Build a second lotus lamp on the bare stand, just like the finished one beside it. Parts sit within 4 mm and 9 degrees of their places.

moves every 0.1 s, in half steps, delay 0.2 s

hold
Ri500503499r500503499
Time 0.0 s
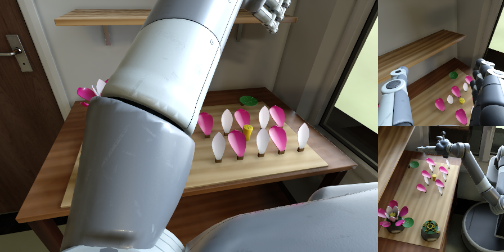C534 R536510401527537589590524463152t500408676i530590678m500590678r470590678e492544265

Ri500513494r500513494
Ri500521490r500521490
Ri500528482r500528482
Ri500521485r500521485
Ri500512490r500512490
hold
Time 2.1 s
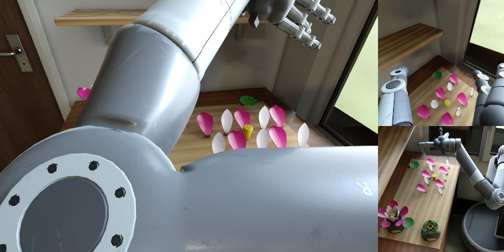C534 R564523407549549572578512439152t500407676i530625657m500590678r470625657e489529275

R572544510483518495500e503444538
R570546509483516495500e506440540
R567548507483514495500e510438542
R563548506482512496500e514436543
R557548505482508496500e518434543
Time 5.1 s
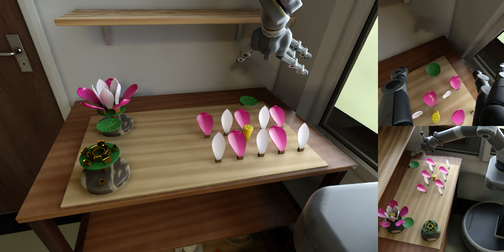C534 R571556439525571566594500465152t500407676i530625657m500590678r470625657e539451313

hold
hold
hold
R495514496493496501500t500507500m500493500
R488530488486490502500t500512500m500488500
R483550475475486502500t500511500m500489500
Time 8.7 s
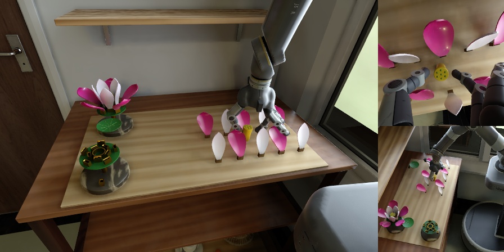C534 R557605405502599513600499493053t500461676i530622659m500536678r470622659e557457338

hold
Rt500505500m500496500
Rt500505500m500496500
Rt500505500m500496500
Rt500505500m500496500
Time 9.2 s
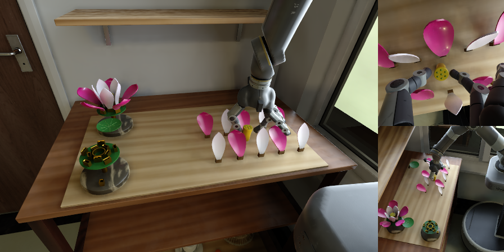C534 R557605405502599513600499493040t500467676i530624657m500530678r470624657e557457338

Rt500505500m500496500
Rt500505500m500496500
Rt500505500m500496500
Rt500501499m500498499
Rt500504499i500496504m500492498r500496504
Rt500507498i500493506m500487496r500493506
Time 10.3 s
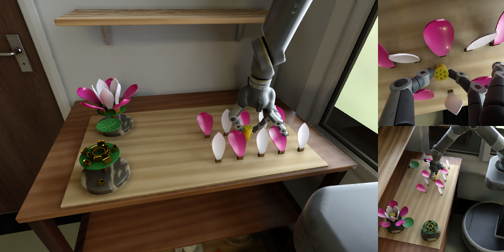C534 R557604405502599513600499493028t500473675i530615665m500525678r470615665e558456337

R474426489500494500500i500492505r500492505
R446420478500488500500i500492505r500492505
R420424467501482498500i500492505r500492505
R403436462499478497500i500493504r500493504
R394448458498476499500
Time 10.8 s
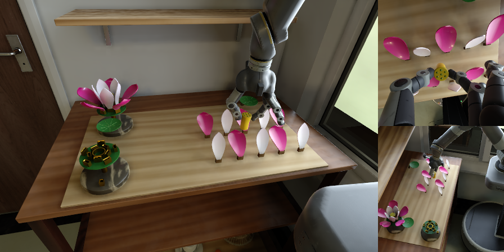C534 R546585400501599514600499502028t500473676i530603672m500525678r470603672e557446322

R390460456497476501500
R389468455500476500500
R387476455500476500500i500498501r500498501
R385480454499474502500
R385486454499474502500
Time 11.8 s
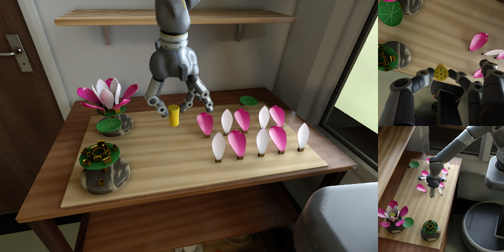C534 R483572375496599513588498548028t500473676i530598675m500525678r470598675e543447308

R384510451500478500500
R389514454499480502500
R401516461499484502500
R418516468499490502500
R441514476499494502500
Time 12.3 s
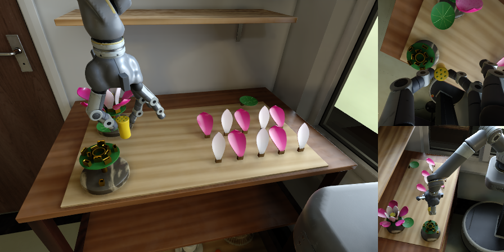C534 R455574364494599511577498563028t500473676i530598676m500525678r470598676e528456307

R465510485
R485504494
hold
hold
hold
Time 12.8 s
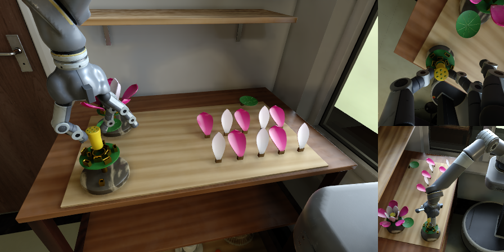C534 R443577359493599511575498566028t500473676i530598676m500525678r470598676e522461307

hold
R501510498
R501522498
R501524498
R500520500
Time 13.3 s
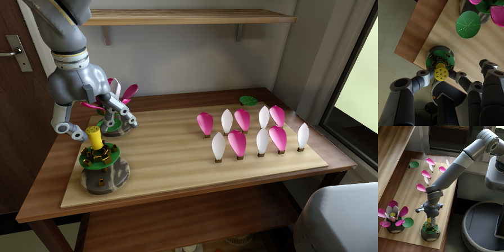C534 R444578359493599510575498566028t500473676i530598676m500525678r470598676e522461307

R502518501
R502516501
R500508500
R500502500
hold
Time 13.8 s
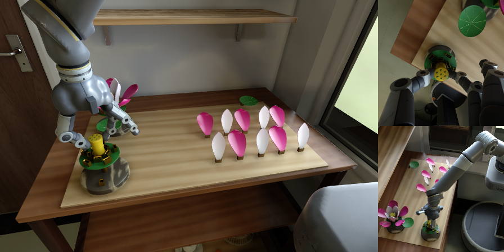C534 R444584359493599510575498566028t500473676i530598676m500525678r470598676e520463308

hold
Rt500504499m500493498
R501502498t500499500m500499500
Rt500498500m500502500
Rt500497500m500503500
Rt500496500m500504500
Rt500492500i500508496m500508500r500508496
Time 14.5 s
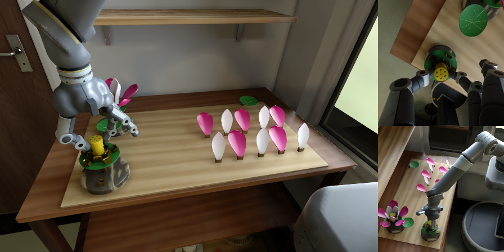C534 R444584359493599511575498566033t500471676i530598676m500527678r470598676e520463308

Rt500485500i500516491m500515500r500516491
R502496501t500478500i500516490m500522500r500516490
R502482501t500476500i500512492m500523500r500512492
R503466503i500506495r500506495
R520452515502498501500i500507495r500507495
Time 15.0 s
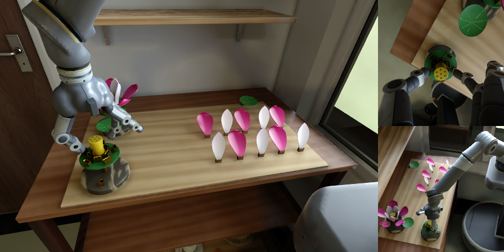C534 R444583359493599511575498566073t500452676i530612667m500548678r470612667e521463308

R543450532502492501500
R571468553503476497500
R590490568507462494500i500505496r500505496
R598502576508450492500i500505496r500505496
R599506574508444492500i500505496r500505496
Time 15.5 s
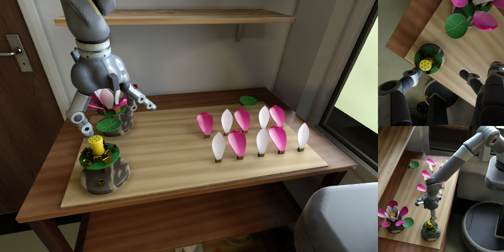C534 R461574372492599513559494581092t500441676i530618663m500556678r470618663e532454311

R597508573510442491500i500505495r500505495
R594510570510440491500i500505496r500505496
R591510566511440490500
R591510566511442490500i500503497r500503497
R587512565511442490500i500504496r500504496
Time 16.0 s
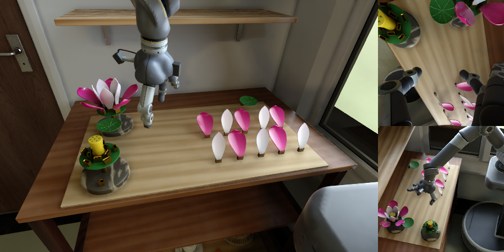C534 R487576391491598518505482598092t500441676i530622660m500556678r470622660e546450320

R586514564512442488500
R586512564510442487500
R584512563510442487500
R586514564513442486500
R584516563513442486500
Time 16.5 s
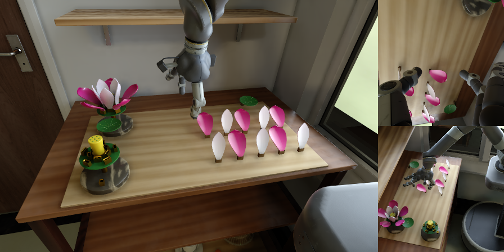C534 R510580409491597524450475583092t500441676i530621660m500556678r470621660e559450330

R584514563511442485500
R587514566512444483500
R588516567512444483500
R589518565512444483500
R592520569512442483500
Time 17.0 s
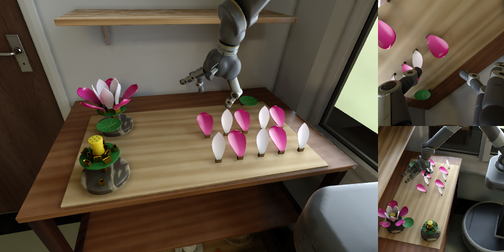C534 R534584427491595529411479540092t500441676i530621660m500556678r470621660e574453340

R593520572513442481500
R595522572513446481500
R596522571512450483500
R589522565510460487500
R577520558507472490500
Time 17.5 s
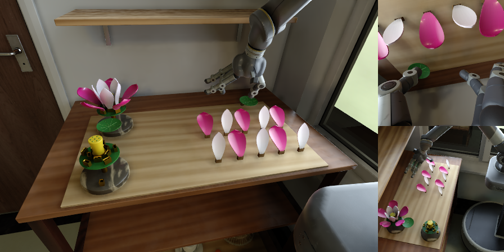C534 R560590447490594534401494489092t500441676i530621660m500556678r470621660e593463351

R554514541504486495500
R534508526503496499500
R519504513
hold
hold
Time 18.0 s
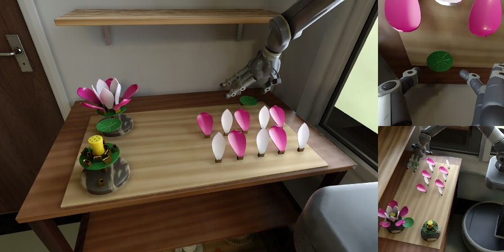C534 R571593455490593535402497479092t500441676i530621660m500556678r470621660e603470355

hold
R500512500
R498528504
R498540505
R498544505
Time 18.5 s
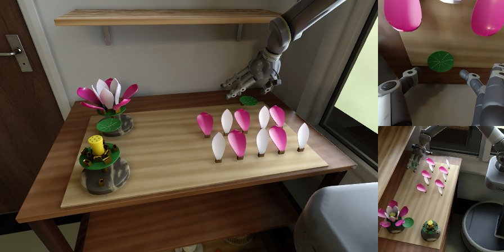C534 R571596456490593535402497479092t500441676i530621660m500556678r470621660e603472357

R498536504
R501524503
R500512500
hold
hold
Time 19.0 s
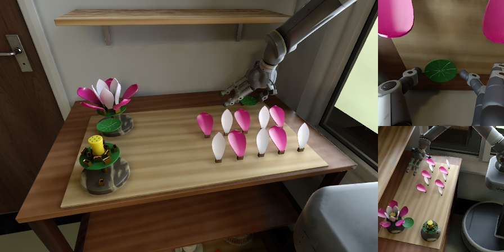C534 R570604457490593535402497479092t500441676i530621660m500556678r470621660e602476360

hold
Rt500508500i500504497m500495500r500504497
Rt500510500
Rt500509500m500495500
Rt500504500m500495500
Rt500502500m500495500
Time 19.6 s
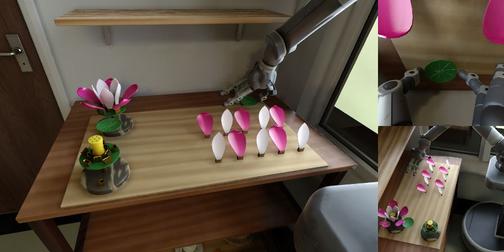C534 R570604457490593535402497479081t500449676i530624658m500552678r470624658e602476360

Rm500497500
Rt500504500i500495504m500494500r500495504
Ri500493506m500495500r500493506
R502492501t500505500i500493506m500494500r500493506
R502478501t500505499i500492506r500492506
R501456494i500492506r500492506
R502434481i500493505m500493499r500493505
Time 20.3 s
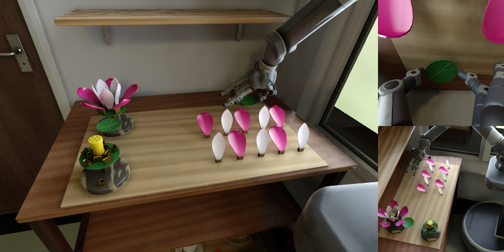C534 R570602457490593535402497479078t500450676i530617663m500551678r470617663e602475359

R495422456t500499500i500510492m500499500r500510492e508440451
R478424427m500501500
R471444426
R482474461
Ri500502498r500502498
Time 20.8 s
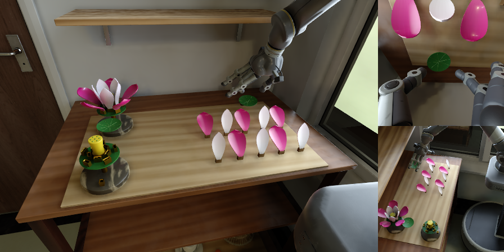C534 R567583443490593536402497479071t500452676i530623659m500546678r470623659e602459346

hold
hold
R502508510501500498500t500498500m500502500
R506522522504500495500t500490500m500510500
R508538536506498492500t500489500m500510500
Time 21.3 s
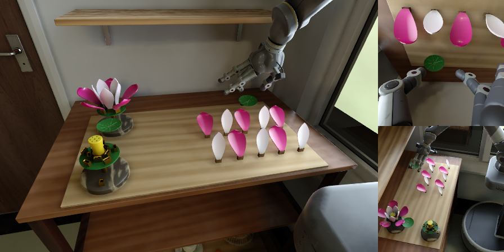C534 R566583443490593536402497479072t500452676i530625657m500546678r470625657e601459346

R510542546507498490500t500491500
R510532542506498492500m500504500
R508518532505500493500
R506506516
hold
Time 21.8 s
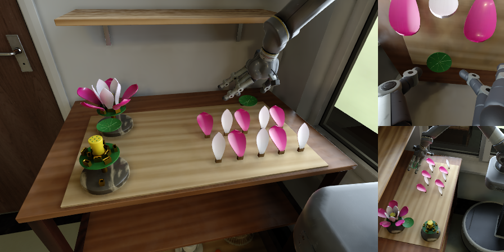C534 R569592454497592540403506478092t500442676i530625657m500556678r470625657e596466354

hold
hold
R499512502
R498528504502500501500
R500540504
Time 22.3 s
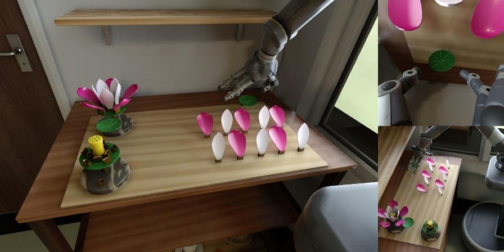C534 R569593454497591540403506479092t500441676i530625657m500557678r470625657e595467354

R500542504503500499500
R500534504
R498524504
R499512502
R500504500
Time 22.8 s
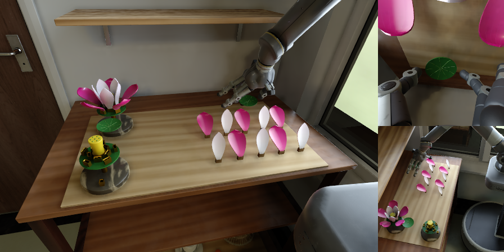C534 R569603456497591542402507479092t500441676i530625657m500557678r470625657e592472359

hold
hold
Rt500505500m500496500
Rm500495500
Rt500505500
Rt500505500m500495500
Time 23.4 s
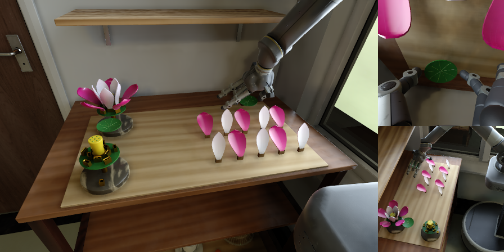C534 R569604456497591542403507479090t500443676i530625657m500555678r470625657e592472359

Rt500505500m500495500
Rt500505500m500495500
Rt500502500i500499501r500499501
Rt500503500i500493506m500494499r500493506
hold
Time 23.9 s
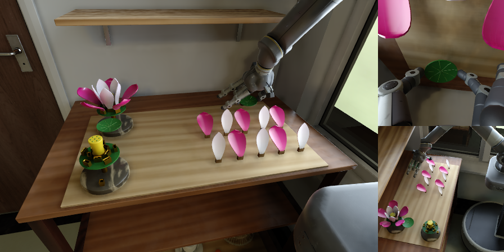C534 R569604456497591542403507479079t500448676i530625657m500550678r470625657e592472359

Rt500504500i500492506m500493500r500492506
Rt500505500i500492506r500492506
Ri500492506m500494500r500492506
Ri500492505r500492505
R500498500i500493505r500493505
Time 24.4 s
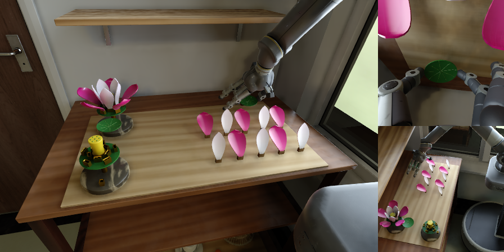C534 R569604456497591542403507479078t500448676i530614666m500550678r470614666e592472359

R501494503497500501500
R501492503494500504500
R503492503494500504500
R503492503494500504500
R501492503494500504500
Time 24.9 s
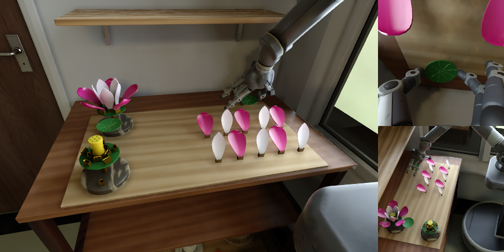C534 R570602456496592539402505479078t500448676i530607670m500550678r470607670e596473359

R503490503494500504500
R501484503495500502500
R499478502
R500472500
R503472499
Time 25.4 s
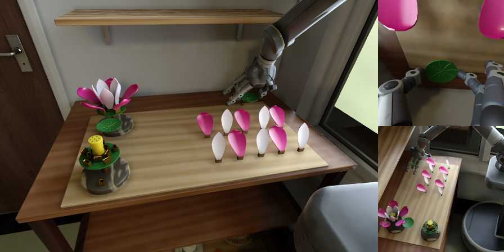C534 R570598457494594535402501478078t500448676i530607671m500550678r470607671e600474359

R501482498499500502500
hold
R499500502
hold
R501496498
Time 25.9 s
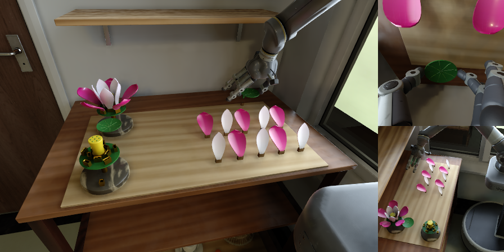C534 R570595457493594534402501478078t500448676i530607671m500550678r470607671e601472357

R501486492
R502470481
R496454463
R486444442
R469444421
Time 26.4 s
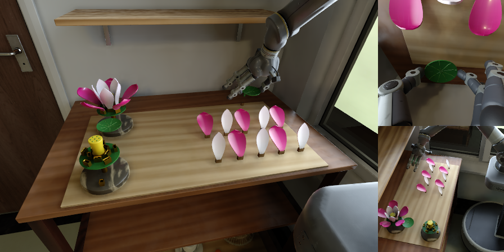C534 R570589453493593535402501478078t500448676i530607671m500550678r470607671e601466353

R453448407
R443458401
R437466400
R432474400497500501500
R429480403
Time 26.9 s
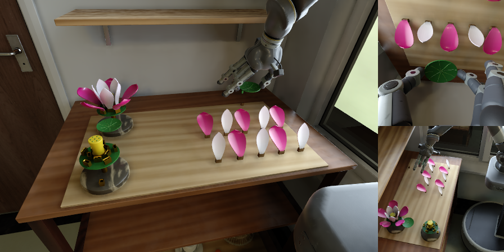C534 R555575425493593535402501478078t500448676i530607671m500550678r470607671e594448334

R429486403
R426490404
R424492405497500501500
R423494407
R422498409
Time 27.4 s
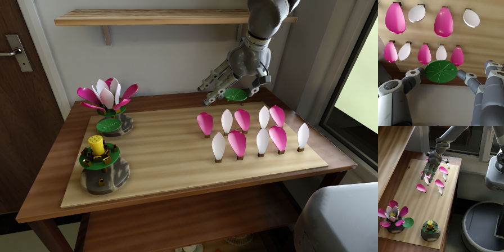C534 R537572401492593535402500478078t500449676i530607671m500550678r470607671e582439317

R419500410
R417504411497500501500
R416506413
R415508415
R413510416
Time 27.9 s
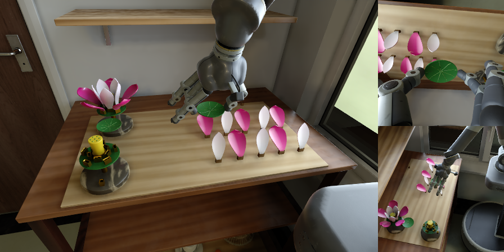C534 R515572377492594534402499479078t500448676i530607671m500550678r470607671e573437308

R412514417
R411514419498498504500
R409516423
R409520425
R405524428
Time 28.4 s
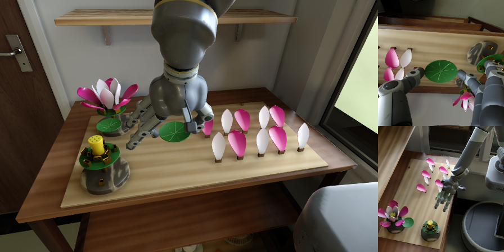C534 R488576352491594533402498478078t500448676i530607671m500550678r470607671e561439308

R403528431497500501500e429536521
R401530437e423542521
R402534444e421546511
R412534452e426546505
R424530464e436542502
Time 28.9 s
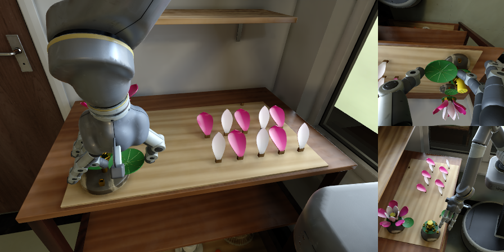C534 R461585334491594532402498479078t500449676i530607671m500550678r470607671e540450313

R444522478e454534501
R464516487e471524502
R483508495
hold
R501498503501500503500
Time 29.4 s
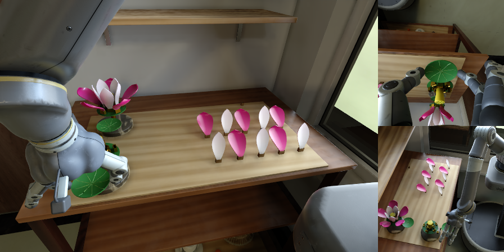C534 R449590330491594532402498479078t500449676i530607671m500550678r470607671e529458313

R502498501
hold
R499502502
R498506510
R496512518
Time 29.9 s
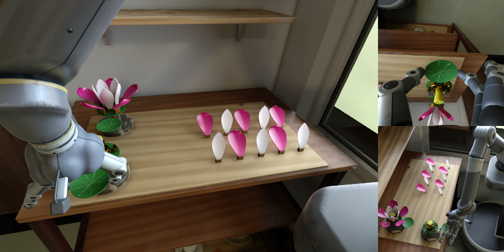C534 R449590330490594533402497479078t500449676i530607671m500550678r470607671e529458313

R496514518
R498512514
R499514508
R500516504
R502516501
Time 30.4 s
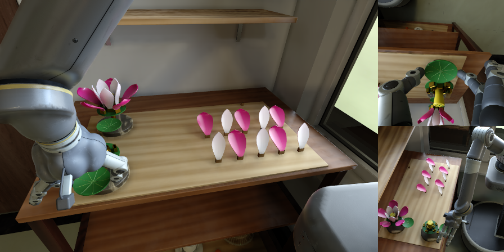C534 R449593334490594533402497479078t500449676i530607671m500550678r470607671e527460315

R503516499
R501518498
R500516500
R500510500
R500502500
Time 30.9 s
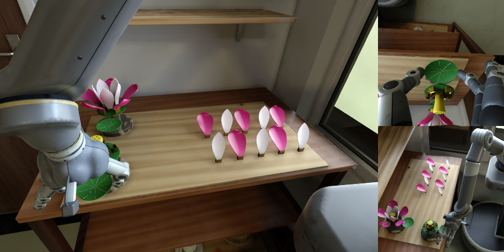C534 R449598334490594533402497479078t500449676i530607671m500550678r470607671e525462316

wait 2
Rt500503500m500495500
Rt500501500m500498500
Rt500499500m500501500
Rt500498500m500502500
Rt500496500m500503500
Rt500495500m500504500
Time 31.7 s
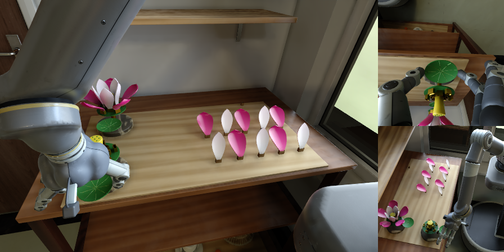C534 R449598334490594533402497479080t500448676i530607671m500551678r470607671e525463316

Rt500495500i500509494m500505500r500509494
Ri500513491r500513491
Ri500513490m500502500r500513490
Ri500510492r500510492
R500496500
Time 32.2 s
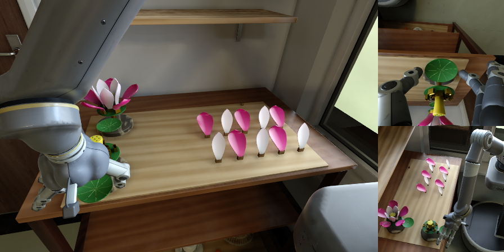C534 R449598334490594533402497479090t500442676i530618663m500556678r470618663e525463316

R500482500
R504464502i500504496r500504496
R523444512496500498500
R546434529495500498500i500502498r500502498
R570436548488500497500i500504496r500504496e580450511
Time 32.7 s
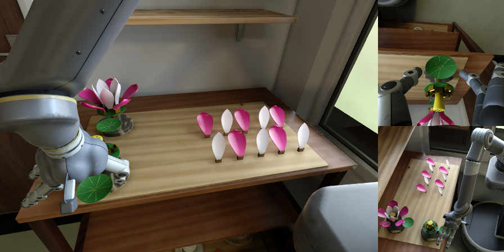C534 R449593334490594532402497478090t500442676i530622659m500556678r470622659e530458315

R588444558480500496500i500503497r500503497e584450502
R598452565474500495500i500505496r500505496e579454495
R604460567472502494500e568464495
R605466570472502494500i500504496r500504496e562478508
R606474573470500493500i500501499r500501499e558490528
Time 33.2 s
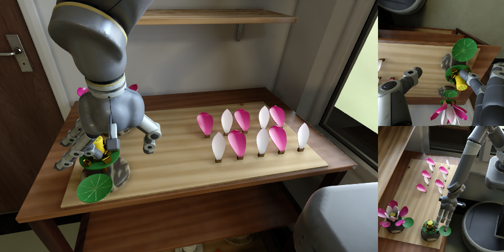C534 R474576350493599515402496479091t500442676i530624658m500556678r470624658e551445315

R607482574468500493500e553502543
R607488574468502493500
R608498572469502491500
R610508572469500491500
R607520574470500493500
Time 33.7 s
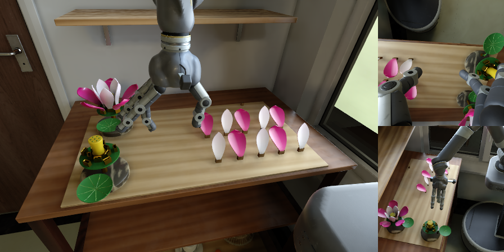C534 R500571367498599490402496480091t500442676i530625657m500556678r470625657e565446325

R606530571472502494500
R604544567473502492500
R597556562475500491500
R583564554479500493500
R568564545485500495500
